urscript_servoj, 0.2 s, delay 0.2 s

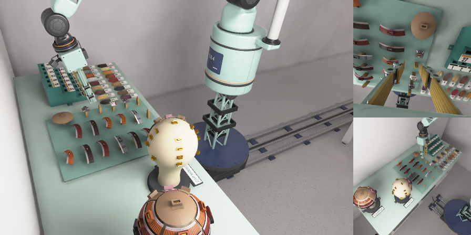R joints 0 60 87 0 48 -3, 824 7 131, -25 0 -97, 5 -100 -1, 52. Torso joints 227. Camera 1040 1067 788, -44 -68 -59, -87 49 8
servoj([-0.0076, 1.0404, 1.5206, 0.0023, 0.8341, -0.0446])
rq_move(180)
set_torso([0.227])

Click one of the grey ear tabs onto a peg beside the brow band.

servoj([0.0189, 1.1112, 1.4180, -0.0069, 0.9209, -0.0247])
